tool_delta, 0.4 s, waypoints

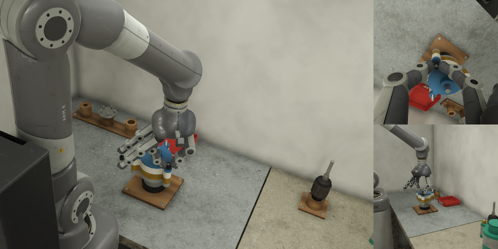R 32 701 806, 0 100 0, -99 0 -13, 7, tips 0 -15 177, 30 126 155, 0 15 179, -30 126 155. Camera 853, 7 58 81, 99 -11 0

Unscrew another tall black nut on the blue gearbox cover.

R500501501500500531503t500498500i500499501m500502500r500500500
